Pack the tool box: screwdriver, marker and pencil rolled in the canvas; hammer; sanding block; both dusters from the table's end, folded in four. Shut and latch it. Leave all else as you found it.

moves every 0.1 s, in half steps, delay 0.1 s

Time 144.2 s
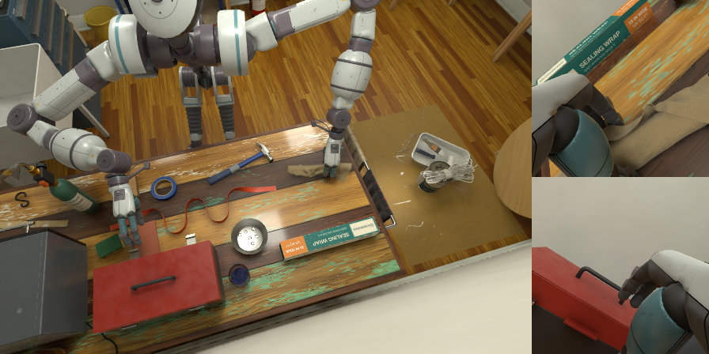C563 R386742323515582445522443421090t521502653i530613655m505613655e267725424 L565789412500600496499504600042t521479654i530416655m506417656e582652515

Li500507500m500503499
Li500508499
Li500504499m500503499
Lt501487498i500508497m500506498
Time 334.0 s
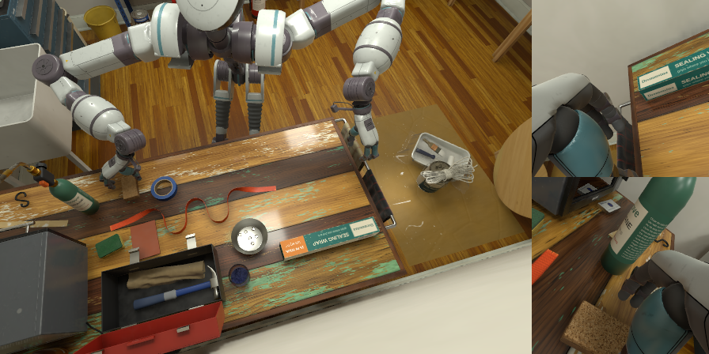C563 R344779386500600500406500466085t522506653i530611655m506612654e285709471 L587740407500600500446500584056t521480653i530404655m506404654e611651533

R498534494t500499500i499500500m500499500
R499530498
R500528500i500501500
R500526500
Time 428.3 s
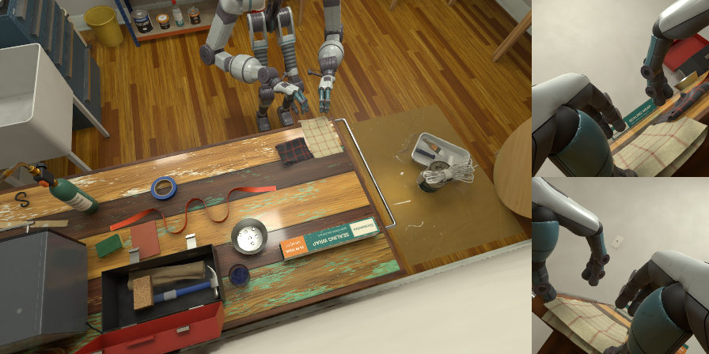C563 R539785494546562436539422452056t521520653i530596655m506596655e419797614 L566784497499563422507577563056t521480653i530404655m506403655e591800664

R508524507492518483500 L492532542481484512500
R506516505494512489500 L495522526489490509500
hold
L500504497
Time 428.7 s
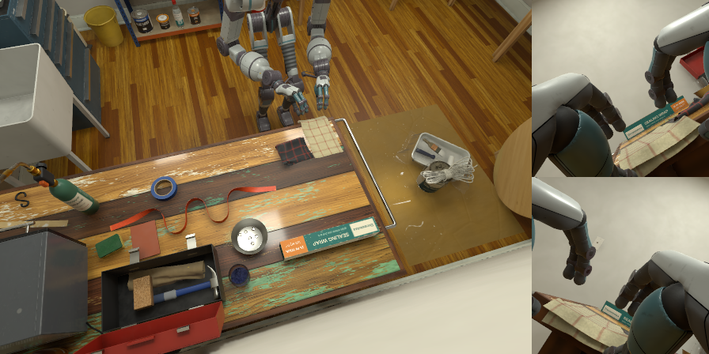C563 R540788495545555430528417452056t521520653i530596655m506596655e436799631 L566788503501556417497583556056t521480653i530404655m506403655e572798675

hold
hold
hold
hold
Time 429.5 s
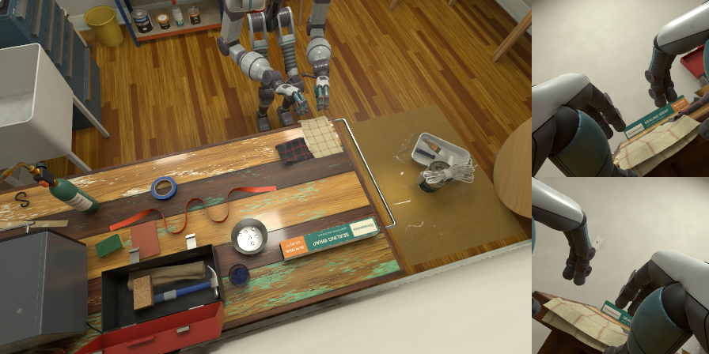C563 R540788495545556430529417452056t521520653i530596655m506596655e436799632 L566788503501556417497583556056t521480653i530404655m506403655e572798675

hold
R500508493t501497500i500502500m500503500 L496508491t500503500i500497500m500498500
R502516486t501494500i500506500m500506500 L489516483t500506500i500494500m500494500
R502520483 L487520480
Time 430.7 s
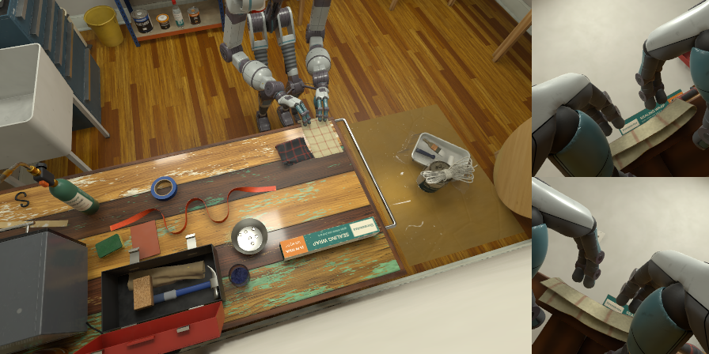C563 R544796482545556430528417452067t522514653i530602655m505602655e440803620 L566796489501556417497583556067t521485653i530398655m506398655e571803661

R500484497t500507500i500496500m500498500 L502484499t501492500i500504500m500502500
R496482505t500501500i500499500 L499484506t500499500i500501500
R496486505t500503500i500496500m500495500 L498486507t500497500i500504500m500505500
R498490504t500504500i500495500m500495500 L499490506t500497500i500505500m500505500
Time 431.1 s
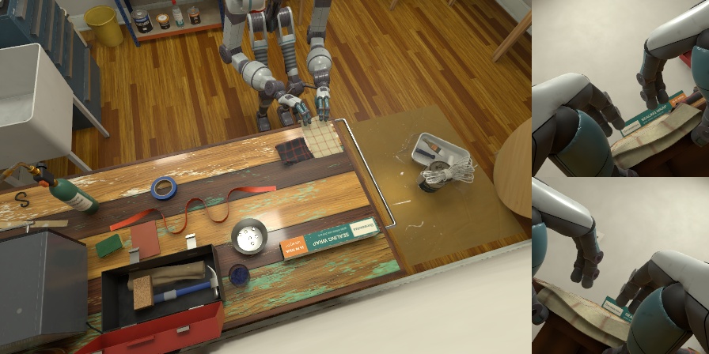C563 R543793482545556430529417452061t522517653i530600655m506599655e439803619 L566793489501556417497583556059t521481653i530401655m506401655e572803661

R498490504t500506500i500493500m500494500 L499490506t500495500i500506500m500506500
R496488505t500508500i500494500m500494500 L499488506i500505500m500505500
R496488505t500509500i500493500m500494500 L499488506t500496500i500506500m500506500
R498490504t500509500i500493500m500494500 L501490504t500493500i500508500m500505500
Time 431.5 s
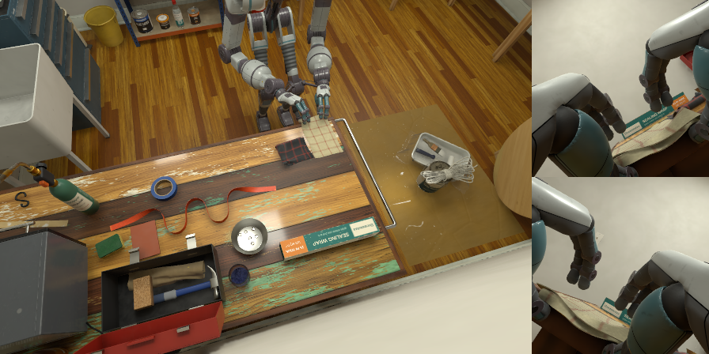C563 R543790483545556430529417452044t522526653i530591655m506591655e438803619 L566790490501556417497583556047t522476653i530408655m506408655e572803662

R500494503t499503500i500493500m500494500 L501494504t500496500i500505500m500505500
R498496501t499503500i500495500m500494500 Lt500496500i500505500m500505500
Rt500504499i500495499m500498499 L500498500t500496500i500504500m500505500
Rt501514497i500490497m500496498 Lt500497499i500502499m500501499
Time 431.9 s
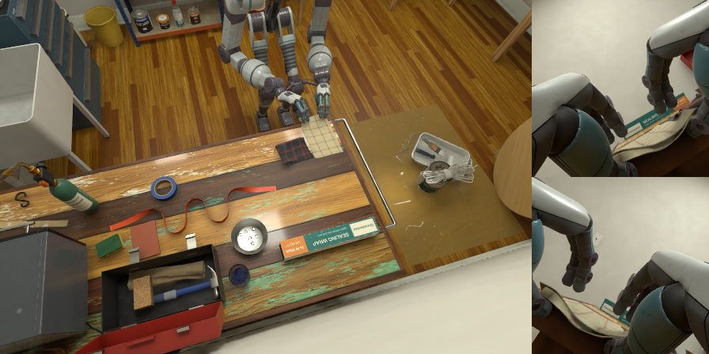C563 R542789484545556430529417452031t521532653i530583655m506584654e437802619 L566790491501556417497583556034t522470653i530416655m506415655e573803662

Rt500501500i500499500m500499500 Lt501488497i500508498m500504498
Rt500503500i500497500m500498500 Lt499500500i500499500m500501500
Rt499494501i500505501m500501501 Lt500493499i500504500m500503500
Rt500496501 Lt501486496i500509498m500505499
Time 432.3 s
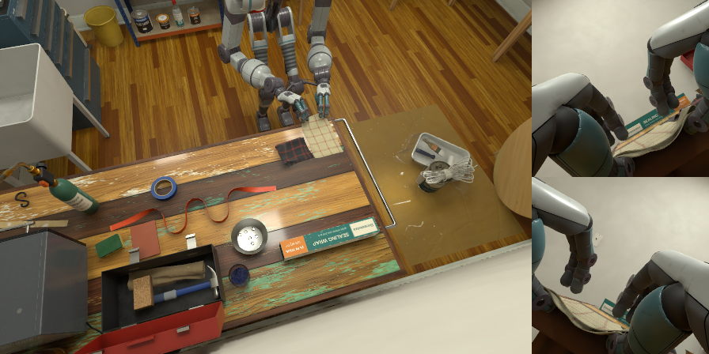C563 R542789484545556430529417452024t521536653i530580654m506582654e437802619 L566789491501556417497583556026t522464652i530419654m506417654e573803662

Lt500503501i500498501m500499501
hold
Lm500497501
hold
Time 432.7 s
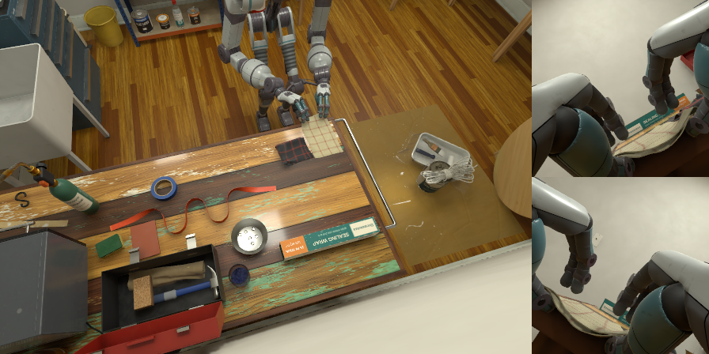C563 R542789484545556430529417452030t521533653i530583654m506583654e437802619 L566789491501556417497583556028t522466653i530417655m506417655e573803662

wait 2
R500502500t500505500i500497500m500497500 L500502503t500495500i500504500m500504500
R498502501i500496500m500495500 Lt500496500i500503500m500501500
R497502502i500496500 L500502503t501488497i500508498m500504499
R498502504t500504499m500499500 L500502503t500498500i500503500m500502500
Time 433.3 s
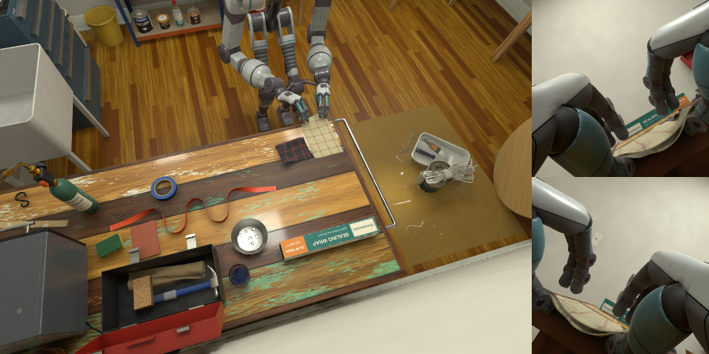C563 R542790484545556430529417452023t521537653i530580654m506579654e437802620 L566790491501556417497583556023t522463653i530420655m506419654e573803663

R498504504t501513496i500493498m500497498 L501502504t499498500i500504500m500504500
R498504504t500502500i500498500m500497500 L499502506i500503500m500504500
R498504504t500500501i500497501m500496501 L499504506t500497500i500505500m500505500
R498504504t499498502m500497501 Li500504500m500504500
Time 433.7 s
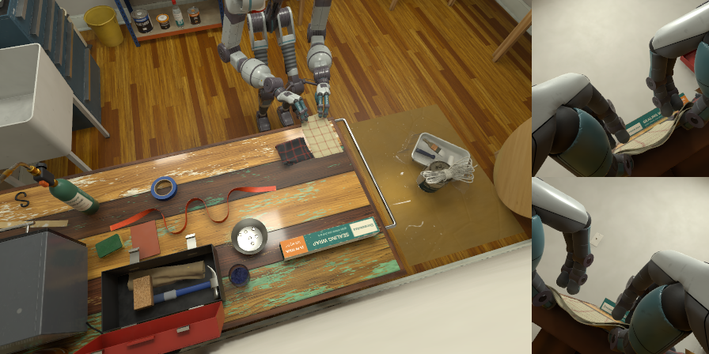C563 R542790485545556430529417452013t522543652i530576654m506576654e437802621 L566790492501556417497583556014t521459653i530426654m506424654e572802664

R498504504t500502501i500496500m500495500 L500504503t500497500i500504500m500504500
Rt500504500i500494500m500494500 L501504504t500497500i500505500m500505500
R498502501t500505500i500494500m500495500 Lm500505500
Rt500505500i500494500m500494500 Lt500497500i500505500m500505500
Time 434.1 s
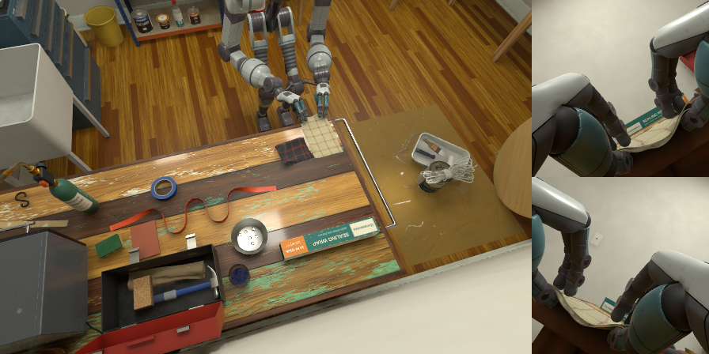C563 R541791485545556430529417452006t522544653i530571655m506570655e437802622 L566791493501556417497583556005t522456653i530431655m506430654e572802665

R500500500t500505500i500494500m500494500 Lt500497500i500505500m500505500
Rt500505500i500494500m500494500 Lt500497500i500505500m500505500
Rt500506500i500493499m500494500 Lt500496500i500505499m500505500
Rt500506499m500498499 Lt500495500m500505500
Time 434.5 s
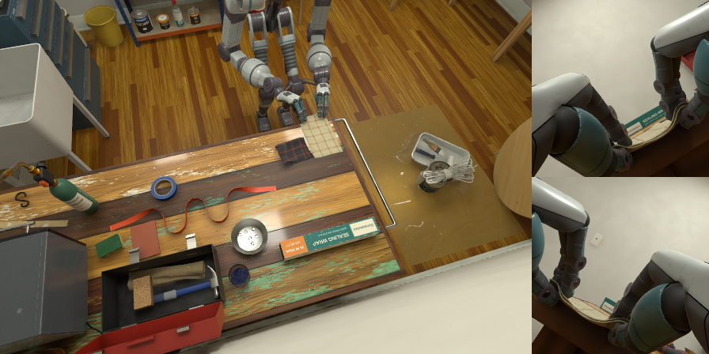C563 R541791485545556430529417452000t522547655i530566656m505564656e437802622 L566791493501556417497583556000t521454653i530435655m506436655e572802665

Rt501519494i499487495m501493497 Lt500497500m500501500
Rt503530489i499480492m501490495 Lt501486495i499511496m500504497
Rt504536485i499477490m501488494 Lt503475490i498519492m501508495
Lt504468487i498523490m501510495
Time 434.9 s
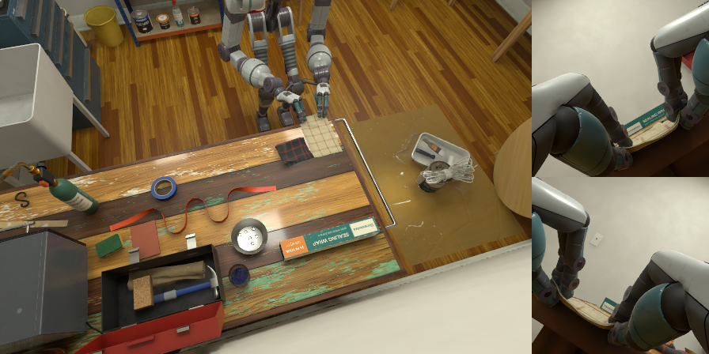C563 R541791485545556430529417452000t522547655i533562655m506561655e437802622 L566791493501556417497583556000t521454654i530436655m506438654e572802665

hold
hold
R501492494505500504500i499477490 L501492494504500499500m501509495
R503482490509500506500e464500447 L503482490510502500500
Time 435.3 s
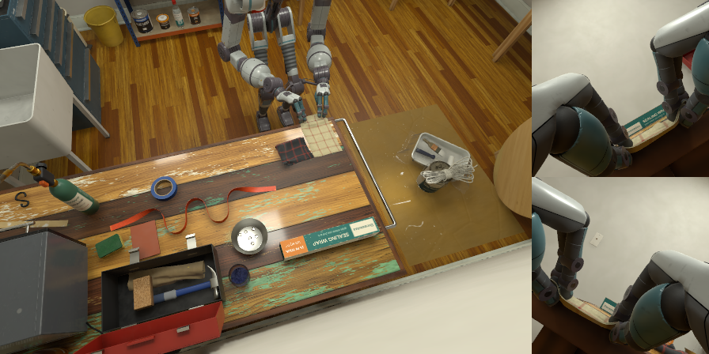C563 R541791485545556430529417452000t520548654i529564655m505561654e436802620 L566791493501557418497582556000t521453654i531437655m506439654e573802664

R503478488512498506500e459498433 L503478488514502502500
R504478489512498506500t504535485e465498434 L503478488514502502500
R503478490512498506500e470498435 L504478489512502503500
R503480490513498507500 L504478489512502503500
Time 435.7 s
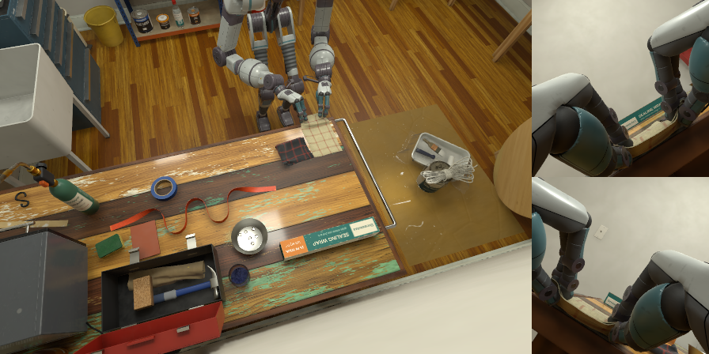C563 R542787483543564436533423445000t521548655i531563655m505560654e428802606 L566787491500564423497577564000t521453654i531437655m506440654e581803658

R505478484515498506500 L505478484515502503500e543504454
R507478480516500505500 L505480481518500504500e541504446
R506478478518500504500 L507480480519500505500e533506442
R506480478519500505500 L509478478518500507500e529506440
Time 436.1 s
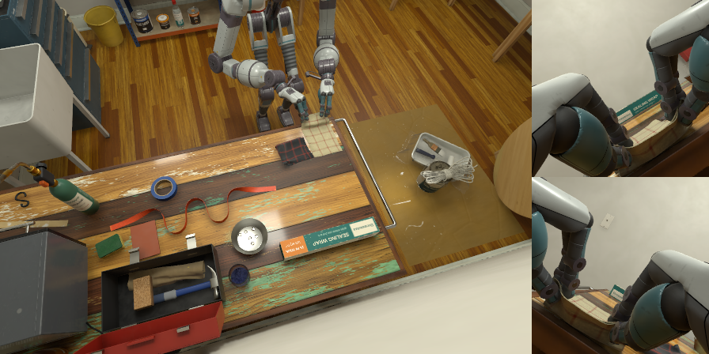C563 R543782480540572444536431437000t521548655i531563655m505560654e426801591 L567783487497573431496568573000t521453654i531437655m506440654e589804647

R506480478518500507500 L507478477516500505500
R506478478518500507500 L506480478518500504500
R506478478518500507500 L507480480519500505500
R507480477519500505500 L509480478518500507500
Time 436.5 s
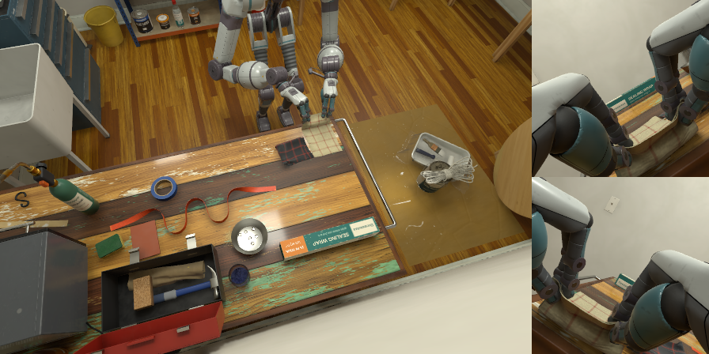C563 R544778476537581454539442428000t521548655i531563655m505560654e429800576 L569778483494581442493558581000t521453654i531437655m506440654e594805633

R508484474520500507500 L508482474520500507500
R508486471523500507500e522486420 L510486470523500507500
R508488468525500506500 L511488469525500506500
R509488466525500506500 L511488469525500506500
